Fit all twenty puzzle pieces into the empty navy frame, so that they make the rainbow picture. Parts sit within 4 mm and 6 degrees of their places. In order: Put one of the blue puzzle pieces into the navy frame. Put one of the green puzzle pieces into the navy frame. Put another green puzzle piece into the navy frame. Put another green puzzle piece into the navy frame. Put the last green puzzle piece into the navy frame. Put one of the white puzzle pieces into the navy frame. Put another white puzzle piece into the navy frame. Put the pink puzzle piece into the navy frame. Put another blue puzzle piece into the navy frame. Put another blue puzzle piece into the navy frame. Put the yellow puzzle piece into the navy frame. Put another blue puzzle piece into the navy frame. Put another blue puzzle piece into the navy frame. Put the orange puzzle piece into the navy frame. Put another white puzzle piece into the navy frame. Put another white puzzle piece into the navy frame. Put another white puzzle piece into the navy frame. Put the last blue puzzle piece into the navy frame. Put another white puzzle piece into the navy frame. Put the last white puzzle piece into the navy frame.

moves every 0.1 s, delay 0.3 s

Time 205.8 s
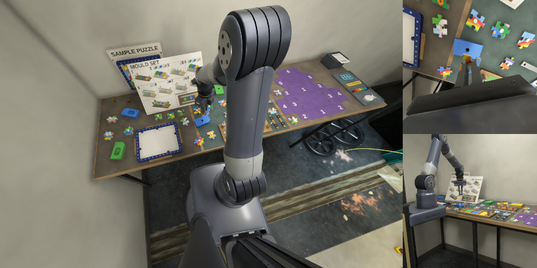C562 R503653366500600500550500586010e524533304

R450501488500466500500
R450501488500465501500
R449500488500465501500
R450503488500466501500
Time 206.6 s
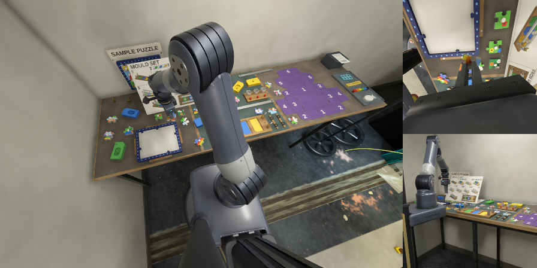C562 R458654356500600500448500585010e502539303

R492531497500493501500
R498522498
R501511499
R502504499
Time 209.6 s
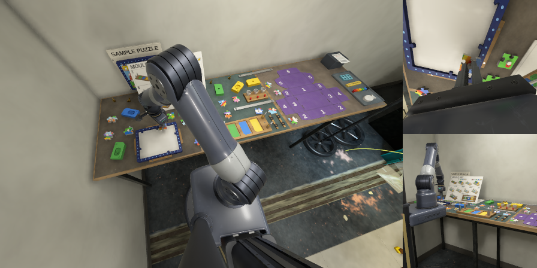C562 R444672351500600500426500567010e488550307

R501508499
R501506499
R501504499
R501503499
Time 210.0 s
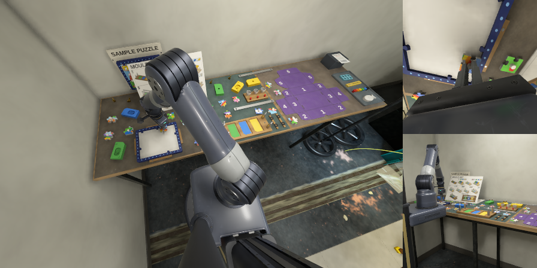C562 R444677351500600500426500567010e486553309

hold
hold
R501501499500499500516
hold
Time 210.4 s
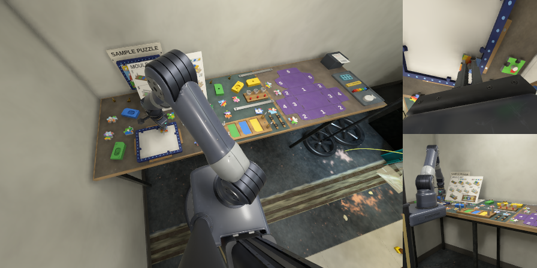C562 R444678351500600500426500567010e486554310

hold
hold
hold
hold
R501494499
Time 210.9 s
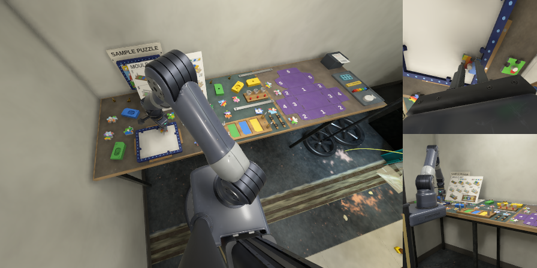C562 R444678351500600500425500566026e486554310

R501487499500501500500
R501485499500502500500
R501487500500504500500
R499492504500511500500
R497497507500518500500
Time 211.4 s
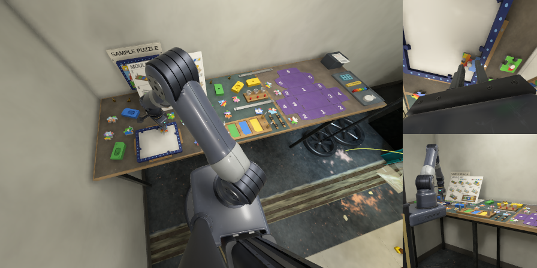C562 R444675351500600500426500567026e487553309

R495501510500525500500
R494500512501531500500
R494500513501534500500
R493500514500535500500
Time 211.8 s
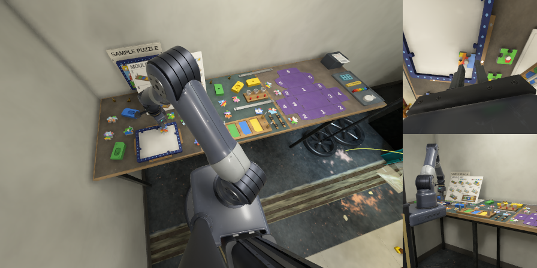C562 R443672354500600500441500581026e488552308

R493500514500535500500
R494501514501535500500
R494500514501536500500
R493500514500536500500
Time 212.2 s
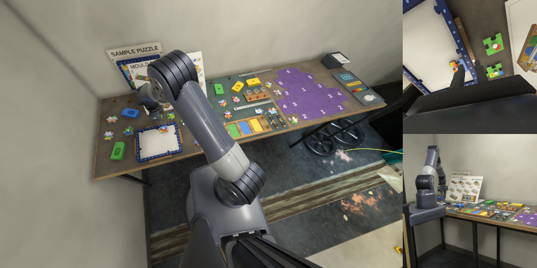C562 R439672360500600500489500599026e486555311

R493500514500536500500
R494501513501535500500
R494500513501534500500
R494501513501533501500
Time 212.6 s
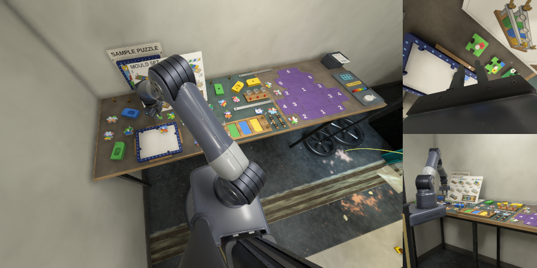C562 R436672367500600499542500591026e484560315

R495501511501528501500
R496500508500522500500
R498500504500514500500
R500501501500507500500
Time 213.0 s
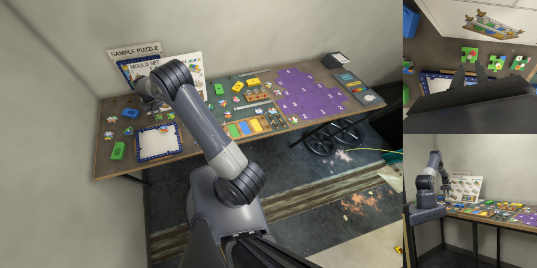C562 R433672373500600500581500559026e483565318

hold
hold
hold
hold
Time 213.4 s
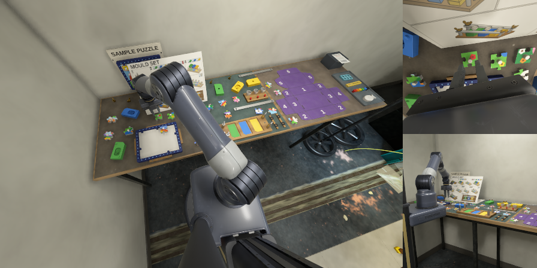C562 R432672375500600500590500543026e482567319

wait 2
R502503499
R502507499
R502514499
R501518499
R501516499
R501509498
